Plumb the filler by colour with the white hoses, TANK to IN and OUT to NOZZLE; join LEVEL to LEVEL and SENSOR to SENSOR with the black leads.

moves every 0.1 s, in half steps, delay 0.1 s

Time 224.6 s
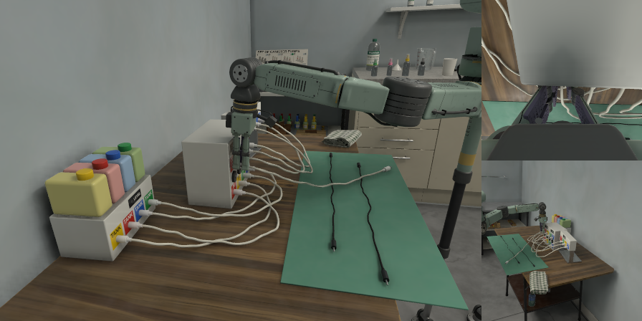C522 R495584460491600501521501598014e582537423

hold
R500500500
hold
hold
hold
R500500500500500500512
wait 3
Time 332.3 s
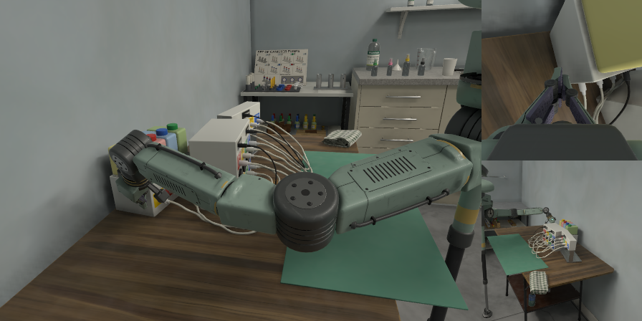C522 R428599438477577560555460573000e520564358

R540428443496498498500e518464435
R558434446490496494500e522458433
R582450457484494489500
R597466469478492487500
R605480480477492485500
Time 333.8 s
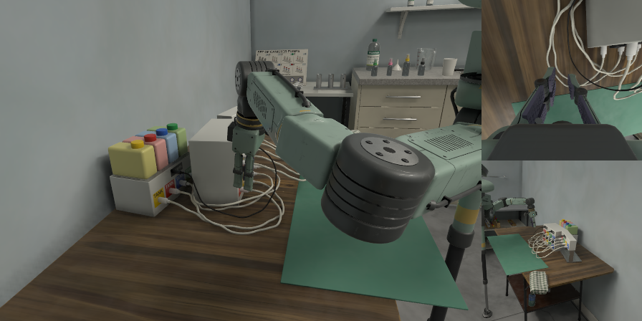C522 R500581427489598519533486593022e532539329

R605512532486494490500e479476535
R605512532486496492500e477474541
R605512532488496492500
R605510532488494492500
R601510532488494492500
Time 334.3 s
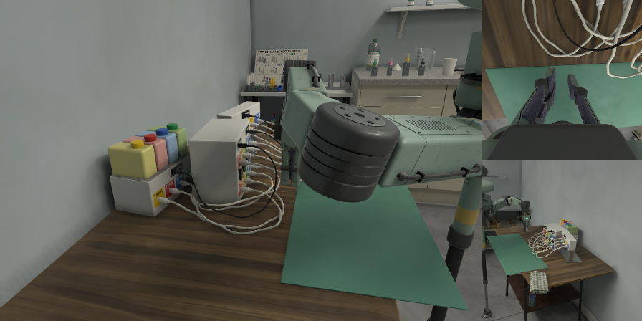C522 R529584435496600507527495596022e527532339

R579508523490496494500
R557506516492498494500e485484541
R528504509
hold
hold
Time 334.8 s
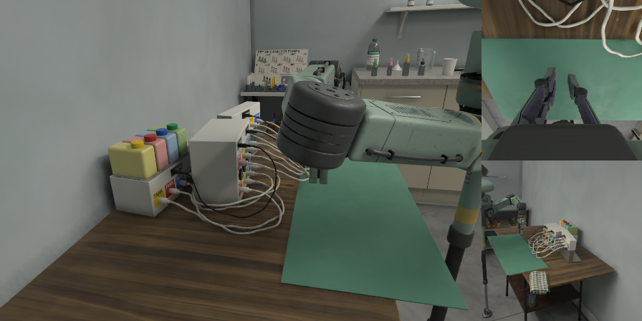C522 R544586439499600499524501597022e522528352

hold
R528504511
R559508522
R583512531
R595516535
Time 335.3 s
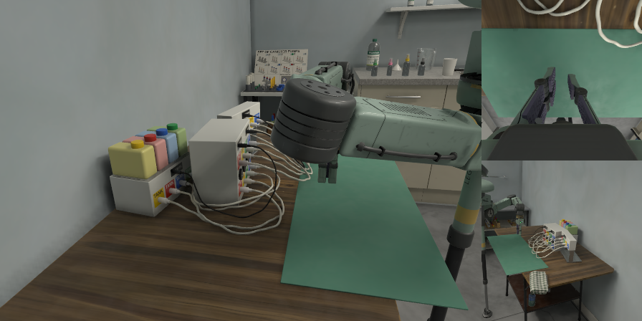C522 R555588444500600500524500597022e520527360

R601516540e486478602
R601516540
R603516538
R601516534
R601518528
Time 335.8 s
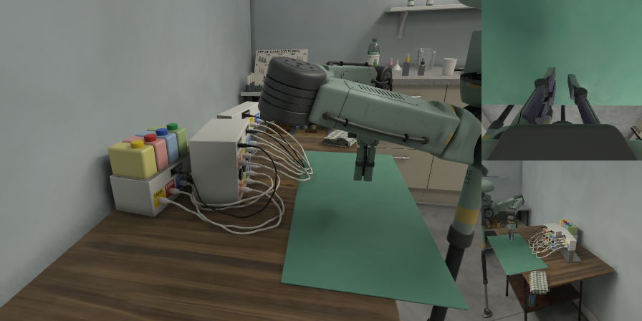C522 R582592454499600500524500597022e518522391

R605520522e526486621
R604520510e534486613
R604520498e542490610
R603522486e548492604
R601524479
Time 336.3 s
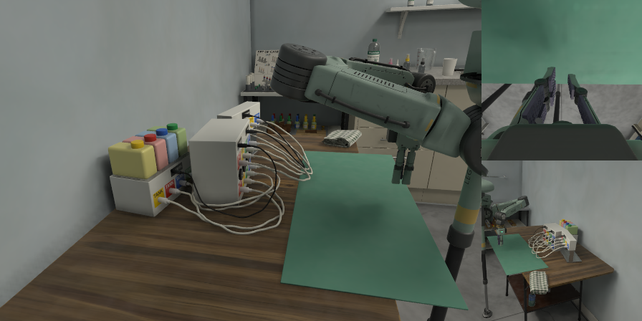C522 R608597456499600500524500597022e526519417

R591538477
R577554479
R546568488
R514570496
R488548504
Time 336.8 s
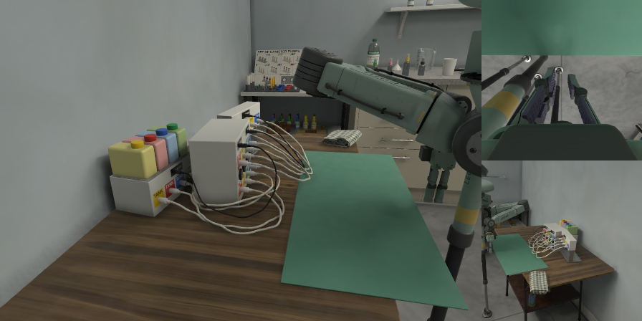C522 R627611451499600500524500597022e541522442

R476520505e483504481
R482504505500500500500
R492500502
hold
hold
R490500502
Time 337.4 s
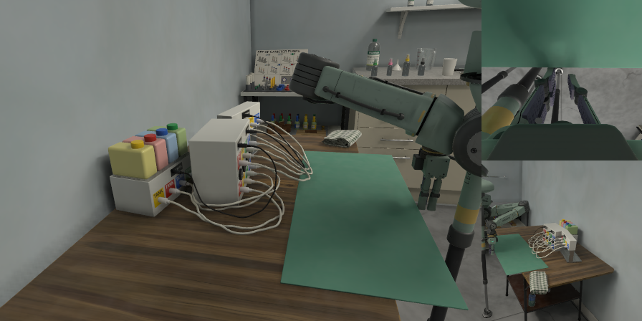C522 R623616452500600500524500597022e539525441

R478500505
R466500509
R454500512
R447500514
R445500516e472490453
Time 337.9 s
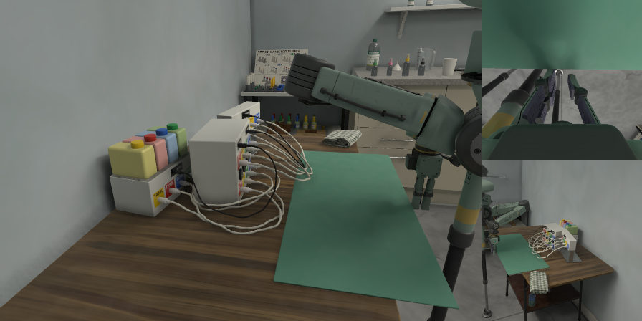C522 R618615453501600500524500597022e534525435

R445502516e472490453
R447500514e476488455
R449500514
R456500512
R468500509
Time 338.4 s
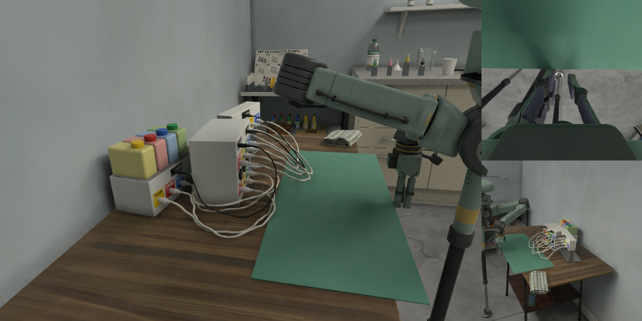C522 R607615456502600500524500597022e527524424

hold
hold
hold
R494500504
R490500506
R480500507
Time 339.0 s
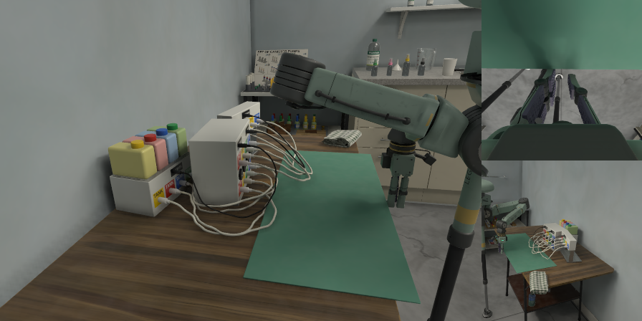C522 R604615456501600500524500597022e526524421

R470500509
R464500511
R462500511
R466500511
R468500511e493492480
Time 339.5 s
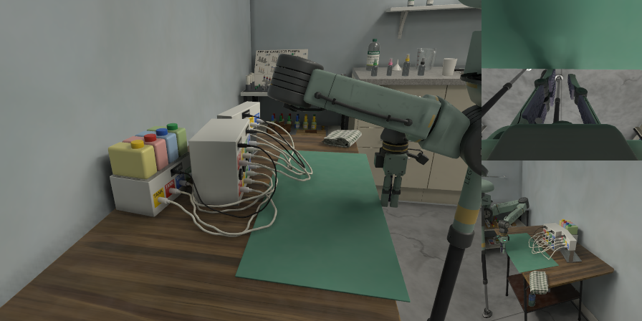C522 R599615457501600500524500597022e524524417

R476500509e496490488
Re500492496
hold
hold
hold
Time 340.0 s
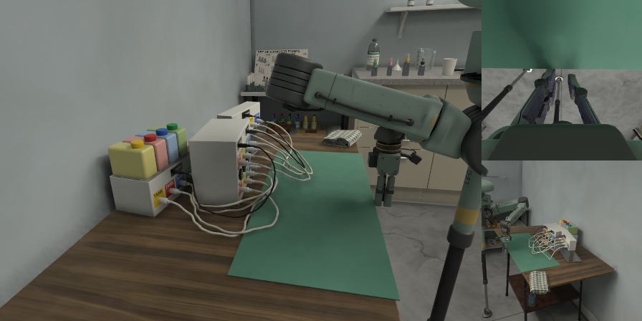C522 R596615458501600499524500597022e523523414

R506476500500500502540
R518448497500500502540
R524420493500502500540e506478494
R524406495500502500540e500486490
R522402495500500500540e504482492
